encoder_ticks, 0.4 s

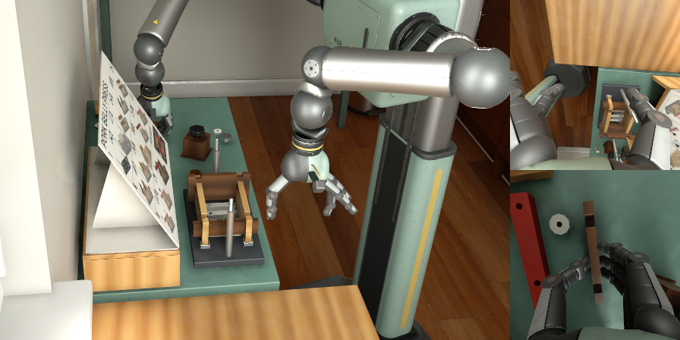R joints 100 39 -136 92 -70 2 -23, 485 -400 36, -15 -31 -94, -95 30 6, 9, tips 0 -14 145, 23 12 147, 0 12 147, -23 12 146. L joints 131 60 -129 129 -76 14 -42, 413 308 223, 0 0 -100, 96 -27 0, 96, tips 0 58 145, 23 -102 129, 0 -56 147, -23 -102 129. Torso joints 764. Base. Camera 1033 1304 1078, -38 -74 -55, -91 42 6
3183,2496,501,3092,1257,2068,1786,9,0,-14,145,23,12,147,0,12,147,-23,12,146,3536,2727,582,3511,1182,2202,1574,96,0,58,145,23,-102,129,0,-56,147,-23,-102,129,764,0,0,2048

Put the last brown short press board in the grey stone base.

3190,2498,503,3098,1251,2069,1788,0,0,2,138,23,4,144,0,4,144,-23,6,144,3536,2727,582,3511,1182,2202,1574,97,0,59,146,23,-103,129,0,-56,147,-23,-103,129,764,0,0,2048
